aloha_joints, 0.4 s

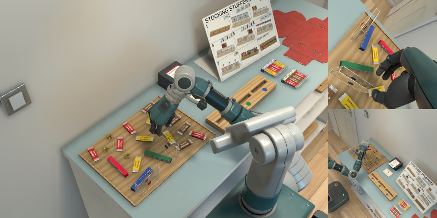R joints 41 40 -20 103 76 -99 -56, 523 -190 136, 19 -13 -97, 4 99 -13, 26, tips 15 26 125, 24 68 125, 6 67 125, -10 40 67, -21 39 60. Torso joints 719. Base. Camera -89 419 1149, 48 -49 -73, -72 -69 -2
[0.713, 0.701, -0.345, 1.792, 1.324, -1.730, -0.972, 0.27, 0.015, 0.026, 0.125, 0.024, 0.068, 0.125, 0.006, 0.067, 0.125, -0.010, 0.040, 0.067, -0.021, 0.039, 0.060, 0.719, 0.000, 0.000, 0.000]

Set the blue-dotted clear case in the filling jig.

[0.709, 0.719, -0.359, 1.653, 1.513, -1.758, -0.991, 0.27, 0.015, 0.026, 0.125, 0.024, 0.068, 0.125, 0.006, 0.067, 0.125, -0.010, 0.040, 0.066, -0.021, 0.039, 0.060, 0.720, 0.000, 0.000, 0.000]
